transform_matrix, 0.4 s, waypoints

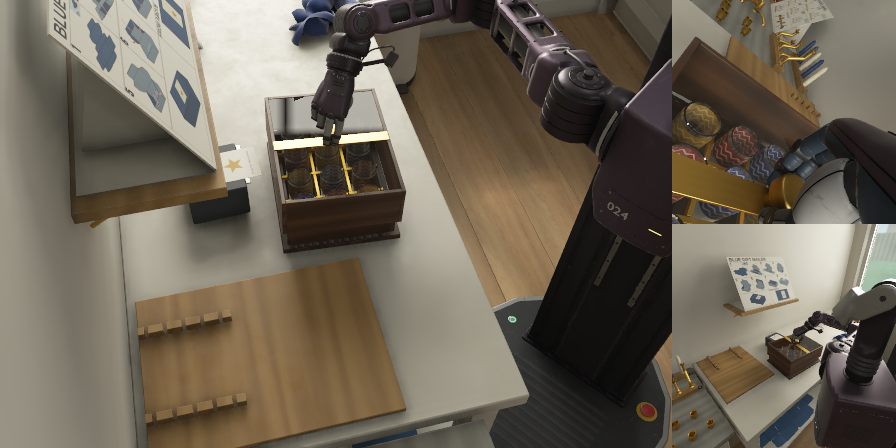R 241 -514 147, 17 -6 -98, 87 47 13, 14, tips 12 25 104, 19 51 104, 5 52 105, -9 36 47, -18 35 43. Base. Camera 940 117 1102, -46 -41 -79, -67 74 0
matrix: -0.459 0.871 0.174 0.241 0.878 0.475 -0.059 -0.514 -0.134 0.126 -0.983 0.147; gripper: 0.014; thumb: 0.012 0.025 0.104; index: 0.019 0.051 0.104; middle: 0.005 0.052 0.105; ring: -0.009 0.036 0.047; little: -0.018 0.035 0.043
base: 0.000 0.000 0.000

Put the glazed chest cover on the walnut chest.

matrix: -0.463 0.875 0.144 0.244 0.877 0.475 -0.067 -0.514 -0.127 0.095 -0.987 0.137; gripper: 0.000; thumb: 0.013 0.036 0.101; index: 0.018 0.044 0.102; middle: 0.005 0.049 0.103; little: -0.018 0.034 0.043
